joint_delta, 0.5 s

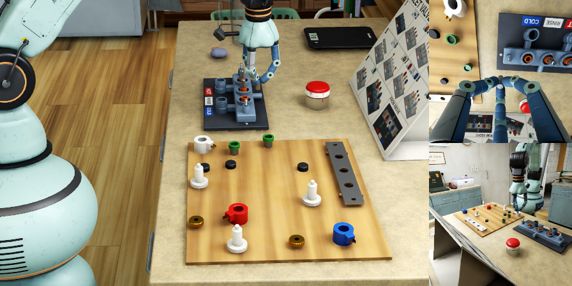R joints 66 36 83 7 58 -43, 231 -525 998, 0 -1 -100, 90 -44 1, 7, tips 0 -12 146, 10 6 146, -9 5 146. Torso joints 287. Base. Camera -1285 -414 1697, 87 0 -50, -1 -100 -2

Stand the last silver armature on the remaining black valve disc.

R422535480501477615493t500509496i488493493m512493493 B500500500
